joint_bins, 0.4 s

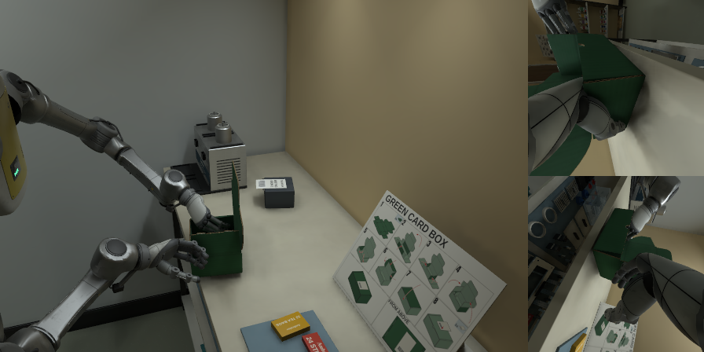R joints 0 36 -51 119 -37 -46 -5, 511 -168 919, 80 -38 -47, 43 90 0, 52, tips 13 17 134, 25 85 136, 7 84 135, -12 85 131. L joints 36 45 -73 83 -39 1 30, 647 113 845, 78 -10 -62, 12 99 0, 4, tips 16 -36 134, 24 -56 135, 6 -57 134, -11 -56 131. Torso joints 840. Base. Camera 376 -1119 1651, 29 85 -43, 95 -32 -1

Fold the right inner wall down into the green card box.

172 141 117 144 212 109 112 129 128 128 128 128 128 128 128 128 128 128 128 128 128 128 128 128 128 128 128 0 128 128 128 128 128 128 128 128 128 128 128 128 128 128 128 128
